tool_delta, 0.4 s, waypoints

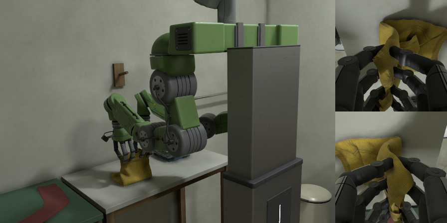R -132 467 1358, -7 99 -10, 60 -4 -80, 0, tips 19 -2 140, 18 13 146, -18 10 145, -18 -7 143. L -203 466 1306, 11 99 4, -60 3 80, 0, tips 19 4 141, 18 -11 146, -18 -9 144, -18 7 143. Base. Camera 579, -1 20 98, 100 4 0

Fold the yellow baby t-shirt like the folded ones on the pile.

R500472508t500517489i500460472m500462474r500534477 L503528508500501500500t500481489i500541471m500535476r500467477
